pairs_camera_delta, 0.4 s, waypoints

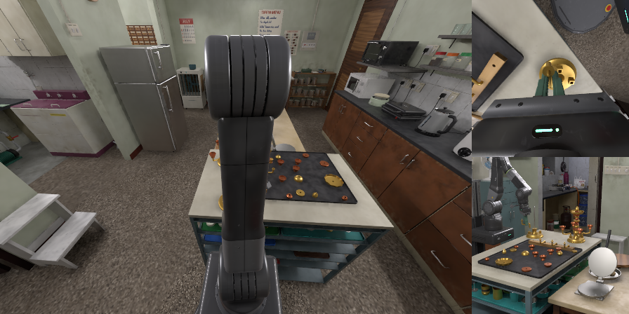R 43 164 715, -8 73 67, -67 46 -58, 9. Base. Camera 679, 0 -79 -61

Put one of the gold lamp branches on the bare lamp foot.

position x=-22 y=+15 z=-13 rotation rx=+0.1 ry=+4.7 rz=+4.2 grip=-9 | base forward=+0 left=+0 turn_left=+0.0
